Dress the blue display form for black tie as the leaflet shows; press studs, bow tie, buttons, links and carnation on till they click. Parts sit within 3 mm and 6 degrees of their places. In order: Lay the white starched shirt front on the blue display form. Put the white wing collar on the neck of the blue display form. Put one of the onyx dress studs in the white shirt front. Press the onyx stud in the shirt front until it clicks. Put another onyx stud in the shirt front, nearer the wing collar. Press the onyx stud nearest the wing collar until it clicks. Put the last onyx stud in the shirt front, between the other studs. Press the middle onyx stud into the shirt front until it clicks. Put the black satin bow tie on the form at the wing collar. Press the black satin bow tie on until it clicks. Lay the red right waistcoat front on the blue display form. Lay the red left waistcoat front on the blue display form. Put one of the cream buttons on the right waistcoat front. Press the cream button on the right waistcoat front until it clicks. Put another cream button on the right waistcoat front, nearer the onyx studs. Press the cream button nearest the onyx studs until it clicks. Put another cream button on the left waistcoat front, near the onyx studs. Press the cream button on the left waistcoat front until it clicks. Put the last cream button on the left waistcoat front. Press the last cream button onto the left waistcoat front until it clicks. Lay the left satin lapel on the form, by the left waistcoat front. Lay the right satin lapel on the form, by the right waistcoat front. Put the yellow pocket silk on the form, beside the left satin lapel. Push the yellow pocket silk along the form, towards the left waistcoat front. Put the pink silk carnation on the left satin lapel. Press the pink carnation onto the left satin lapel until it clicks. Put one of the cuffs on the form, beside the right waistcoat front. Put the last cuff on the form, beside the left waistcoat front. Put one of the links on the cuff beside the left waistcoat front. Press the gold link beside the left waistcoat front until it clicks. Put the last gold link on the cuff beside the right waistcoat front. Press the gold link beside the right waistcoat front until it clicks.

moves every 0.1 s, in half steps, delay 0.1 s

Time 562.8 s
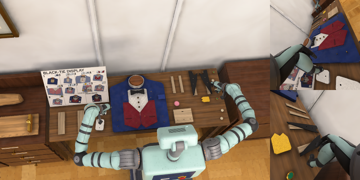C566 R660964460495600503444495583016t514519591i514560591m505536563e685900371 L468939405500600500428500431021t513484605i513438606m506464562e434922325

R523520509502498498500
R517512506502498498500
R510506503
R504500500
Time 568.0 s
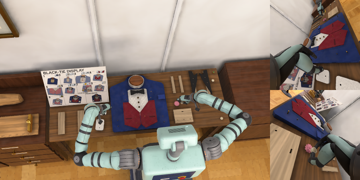C566 R595961430496600503405496531007t515525590i515552592m505537554e677902382 L468939405500600500428500431021t513484605i513438606m506464562e434922325

R405496454500476502500
R405498454500476500500
R405498454500476500500
R405496454500474500500
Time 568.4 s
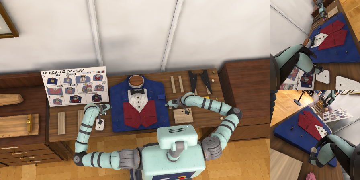C566 R574961420496600502401496513007t515525590i515552592m505537554e666908391 L468939405500600500428500431021t513484605i513438606m506464562e434922325

R407496455500474500500
R407496455500476502500
R407496455500478502500
R411498455500478500500
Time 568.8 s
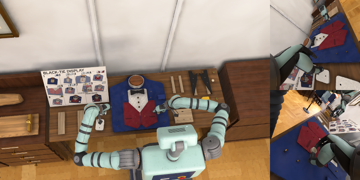C566 R555961412496600501400496496007t515525590i515552592m505537554e649912400 L468939405500600500428500431021t513484605i513438606m506464562e434922325

R416496460500478502500
R424496463500480502500
R434498466500482502500
R441504469500484500500
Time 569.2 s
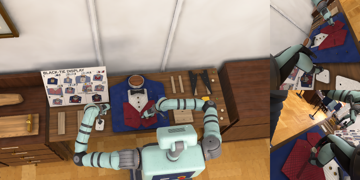C566 R533961402496600500403496478007t515525590i515552592m505537554e630914405 L467939405500600500428500431021t513484605i513438606m506464562e434922325

R449506474502488500500
R458506479502490502500
R468506482500492502500
R477506487500494502500
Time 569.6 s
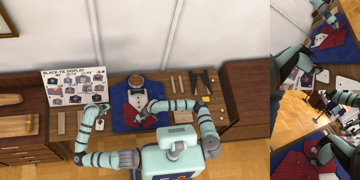C566 R521963396496600499405496468007t515525590i515552592m505537554e617916405 L467939405500600500428500431021t513484605i513438606m506464562e434922325

R485502490502496500500
hold
R500498498
R500498498500500502500
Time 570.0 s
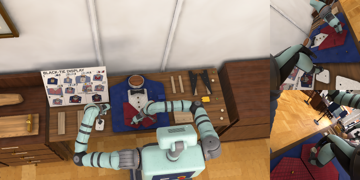C566 R517964394496600499407496464007t515525590i515552592m505537554e612916404 L467939405500600500428500431021t513484605i513438606m506464562e434922325

hold
hold
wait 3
R504498500
hold
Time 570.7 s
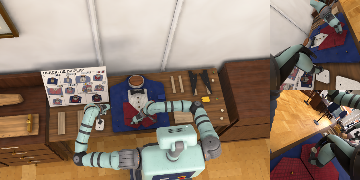C566 R517964394495600499407495464007t515525590i515552592m505537554e612917404 L467939405500600500428500431021t513484605i513438606m506464562e434922325

R504496498
hold
hold
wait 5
R502506502502500502500
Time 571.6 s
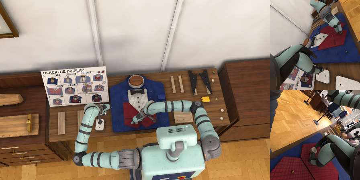C566 R517964394495600499407495464007t515525590i515552592m505537554e613917404 L467939405500600500428500431021t513484605i513438606m506464562e434922325

R502514504502500504500
R502512500502500504500
R502508498
R502508498
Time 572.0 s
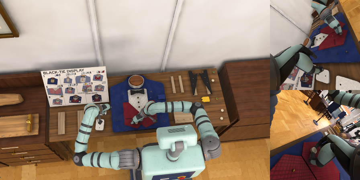C566 R517967395493600500407494464007t515525590i515552592m505537554e613919403 L467939405500600500428500431021t513484605i513438606m506464562e434922325

R502506498
R502502498
R502500498
R502500498
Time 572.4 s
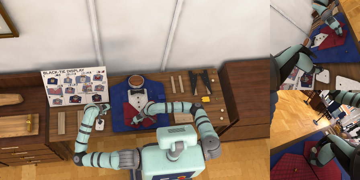C566 R517968395493600500407494464007t515525590i515552592m505537554e613920403 L467939405500600500428500431021t513484605i513438606m506464562e434922325

hold
hold
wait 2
Rt499501499i500498499
Rt499500500i500499500
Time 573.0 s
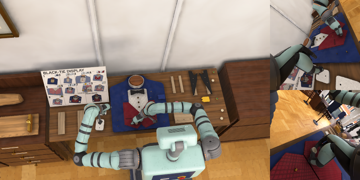C566 R517969395493600500407494464007t515525590i515552592m505537554e613920403 L467939405500600500428500431021t513484605i513438606m506464562e434922325

Rt500499500i500501500
Rt500498500i500502500
Rt500497500
Rt500496501i500503500
Rt499495501i499506500m500499503
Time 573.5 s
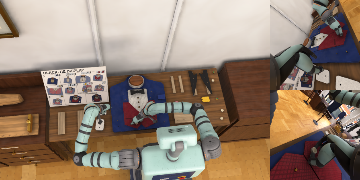C566 R517969395493600500407494464010t514523590i515554592m505537554e613920403 L467939405500600500428500431021t513484605i513438606m506464562e434922325

Rt500497500m500500505
Rm500500505
Rm500500505
R502494498
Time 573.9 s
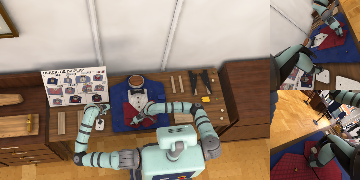C566 R517969395493600500407494464016t514519590i514559592m505537558e613920403 L467939405500600500428500431021t513484605i513438606m506464562e434922325

R502488498
R502482498m500500501
R502480498
R497484496
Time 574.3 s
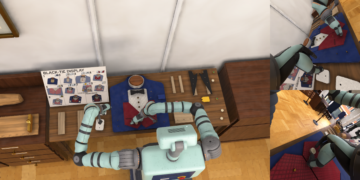C566 R517967395493600500407494464017t514519590i514560592m505537562e613919403 L467939405500600500428500431021t513484605i513438606m506464562e434922325

R487488490
R481492488
R481496488
R489502491
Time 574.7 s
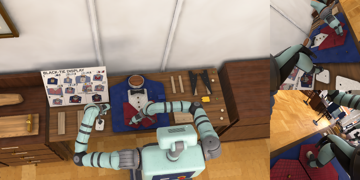C566 R514965394493600500407494464017t514519590i514560592m505537562e611918403 L467939405500600500428500431021t513484605i513438606m506464562e434922325

R497506496
R502508498
R502510498
R502512496
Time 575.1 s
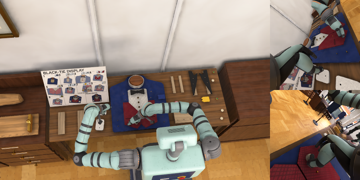C566 R512966393493600500407494464017t514519590i514560592m505537562e609919403 L467939405500600500428500431021t513484605i513438606m506464562e434922325

R502514496
R500514498t500499502
R500516498t500499503
R500516498t500498504
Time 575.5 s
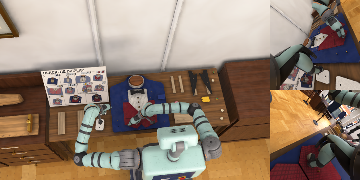C566 R513967393493600501407494464016t513520588i514560592m505537562e609919402 L468939405500600500428500431021t513484605i513438606m506464562e434922325

Rt501498504
Rt501497505
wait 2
R500502498t501497505
R502486500t501496506
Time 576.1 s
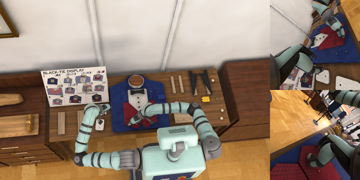C566 R513967393494600501407495464016t513520588i514560592m505537562e608919402 L468939405500600500428500431021t513484605i513438606m506464562e434922325

R515472508498504502500
R534462516498510502500t501498502
R559470529500518502500t500501498
R578484542500526502500t500502497
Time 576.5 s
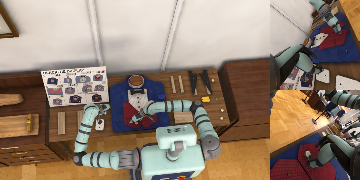C566 R515962395494600500406494468019t514516594i514560592m505537562e613916404 L467939405500600500428500431021t513484605i513438606m506464562e434922325

R589494549500530500500
R591498551498530500500
R591498551498532500500
R591498551500532498500
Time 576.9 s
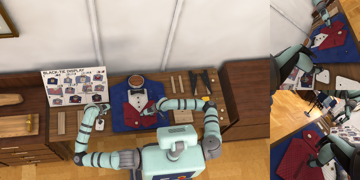C566 R536961407493600501401493492017t514518591i514560592m505537562e633915404 L468939405500600500428500431021t513484605i513438606m506464562e434922325

R591498551500530498500
R593498551498530500500
R593498551498532500500
R591500551500532498500
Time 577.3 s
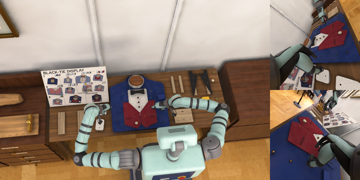C566 R554960418493600502401493513017t514518591i514560592m505537562e651912399 L467939405500600500428500431021t513484605i513438606m506464562e434922325

R591498551500532498500
R591498551500532500500
R590498553500530500500
R590498553500530498500
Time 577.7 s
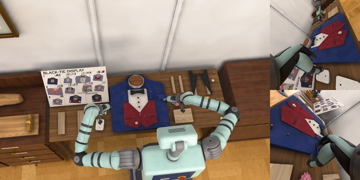C566 R576961431494600503408494540017t514518591i514560592m505537562e665908392 L468939405500600500428500431021t513484605i513438606m506464562e434922325

R591498551500532498500
R591498551500532500500
R593500551500532500500
R591498551500532500500
